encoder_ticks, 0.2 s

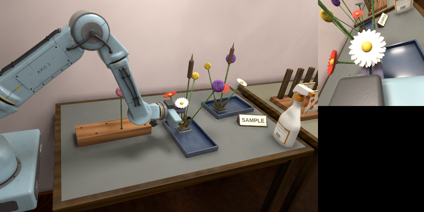R joints -9 49 -5 111 10 -70 41, 723 80 140, 96 21 -18, 17 -96 -24, 5. Torso joints 512. Base. Camera 330 -659 628, 32 80 -50, 94 -33 7
1949,2600,1988,3309,2164,1253,2510,5,512,0,0,2048

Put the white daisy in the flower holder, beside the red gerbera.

1949,2601,1988,3309,2163,1254,2510,17,512,0,0,2048
